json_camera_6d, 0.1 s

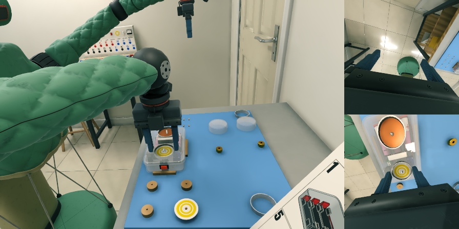R -23 82 553, 12 87 48, 99 -8 -11, 56. L 79 -376 968, 11 87 48, -4 48 -87, 110. Base. Camera 402, -11 -87 -48
{"right": {"position": [-0.023, 0.082, 0.553], "rotation": [0.057, -0.487, 0.872, 0.991, -0.076, -0.107], "gripper": 0.056}, "left": {"position": [0.079, -0.376, 0.968], "rotation": [0.993, -0.079, -0.086, -0.037, 0.484, -0.874], "gripper": 0.110}, "base": [0.000, 0.000, 0.000]}

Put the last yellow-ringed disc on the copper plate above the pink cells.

{"right": {"position": [-0.024, 0.070, 0.544], "rotation": [0.057, -0.487, 0.872, 0.991, -0.076, -0.107], "gripper": 0.061}, "left": {"position": [0.079, -0.376, 0.968], "rotation": [0.993, -0.079, -0.086, -0.037, 0.484, -0.874], "gripper": 0.110}, "base": [0.000, 0.000, 0.000]}
